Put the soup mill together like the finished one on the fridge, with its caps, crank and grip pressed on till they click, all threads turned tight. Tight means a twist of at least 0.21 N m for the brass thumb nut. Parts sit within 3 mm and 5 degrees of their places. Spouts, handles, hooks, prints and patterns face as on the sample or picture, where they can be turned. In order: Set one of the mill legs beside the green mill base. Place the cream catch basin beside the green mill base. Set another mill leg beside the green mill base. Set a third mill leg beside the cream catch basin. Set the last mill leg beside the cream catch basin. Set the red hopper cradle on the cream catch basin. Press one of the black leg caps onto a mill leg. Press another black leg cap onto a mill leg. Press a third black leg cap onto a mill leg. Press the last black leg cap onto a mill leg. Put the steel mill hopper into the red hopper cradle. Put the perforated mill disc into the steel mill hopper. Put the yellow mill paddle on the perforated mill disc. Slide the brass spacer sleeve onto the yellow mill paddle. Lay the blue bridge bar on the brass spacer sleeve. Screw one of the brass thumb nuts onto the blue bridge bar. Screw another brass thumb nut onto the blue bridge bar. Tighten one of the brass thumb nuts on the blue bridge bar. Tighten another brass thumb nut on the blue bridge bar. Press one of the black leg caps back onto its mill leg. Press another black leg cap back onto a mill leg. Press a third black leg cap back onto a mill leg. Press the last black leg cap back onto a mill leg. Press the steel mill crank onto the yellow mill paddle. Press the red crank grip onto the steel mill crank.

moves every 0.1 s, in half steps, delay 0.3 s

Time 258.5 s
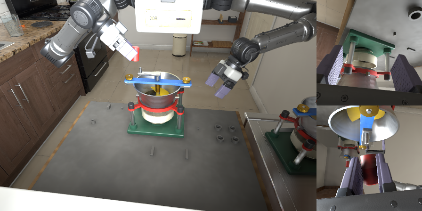C537 R484559400571570499490511599024e398574440 L558599408451587490520500402079e655536437

R502510500
R500504500502502500500
hold
hold
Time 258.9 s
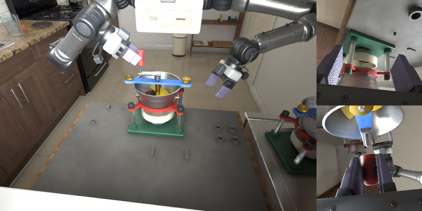C537 R487563399577564500501500600024e399579443 L558600408451587490520500402079e655536437

R498508500
R496516502
R498518502498500500500
R498518500
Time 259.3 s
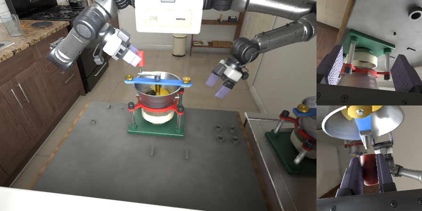C537 R487563399577564499501500600024e399579444 L558600408451587490520500402079e655536437

R500520500
R500522500
R500522500
R500522500
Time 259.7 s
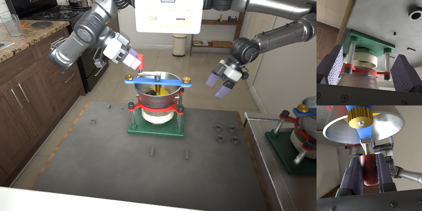C537 R486567399577564499501500600024e398581446 L558599408451587490520500402079e655536437

R500520500
R500524502
R502526502
R502522502
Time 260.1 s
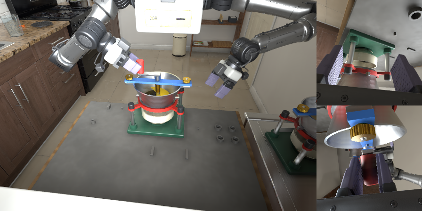C537 R486571399578563499501501600024e398582448 L557599408451587490520500402079e655536437

R504514504503500508500
R504504504503500510500
R504496502
R502490502501500508500
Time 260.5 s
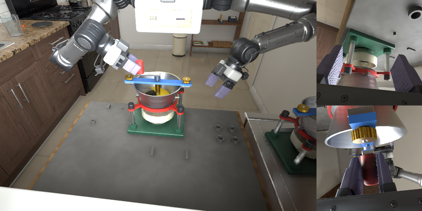C537 R486571399578562499501501600024e398582449 L557600408451587490520500402079e655536437

R500488502
R500492500
hold
hold
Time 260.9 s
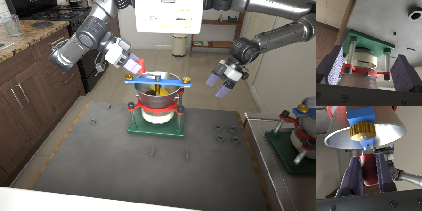C537 R486570399575566499501500600024e398580446 L558600408451587490520500402079e655536437

R500502500500500496500
R500506500499502494514
hold
hold
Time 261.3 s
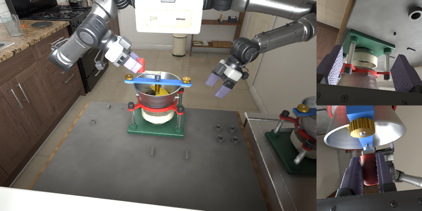C537 R487570399575567499501500600024e399581446 L558599408451587490520500402079e655536437

hold
hold
hold
hold
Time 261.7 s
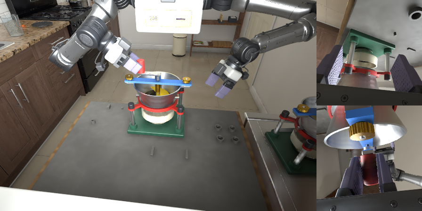C537 R487570399576565498502500600033e398581447 L558599408451587490520500402079e655536437

hold
R494490501
R490476501500500500522
R484456500
R474440501
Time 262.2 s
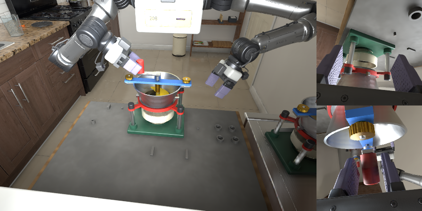C537 R486570399576565498502500600038e398581447 L558599408451587490520500402079e655536437

R452442503
R430456508
R415476510
R411490510
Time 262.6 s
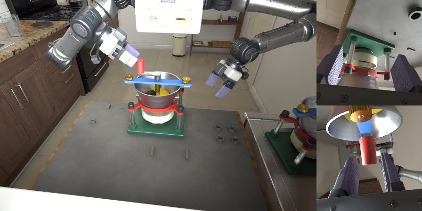C537 R482560400576565498502500600043e394575445 L558599408451587490520500402079e655536437

R413496510
R420496509e465484550
R442496504
R466498502
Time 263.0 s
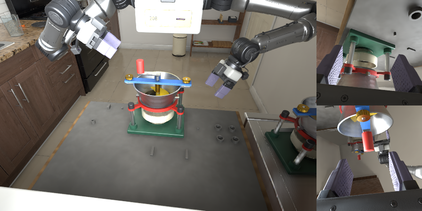C537 R463555402576565498502500600060e383569457 L558599408451587490520500402079e655536437

R484500502
hold
R500500500
hold
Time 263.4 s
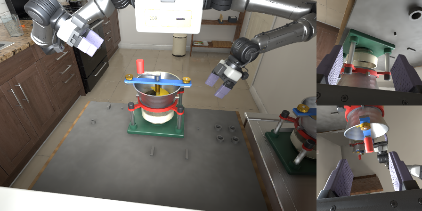C537 R452554403576565498502500600060e379567462 L558599408451587490520500402079e655536437

hold
hold
hold
hold
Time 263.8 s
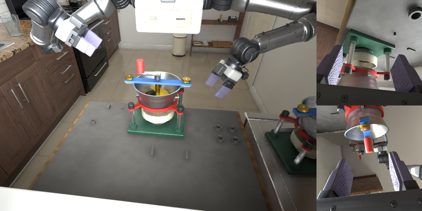C537 R451554403576565498502500600060e379567462 L558600408451587490520500402079e655536437

hold
hold
hold
hold
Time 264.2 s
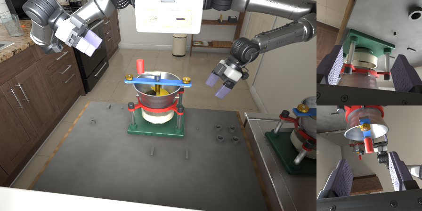C537 R451554403576565498502500600060e379567462 L558600408451587490520500402079e655536437

done
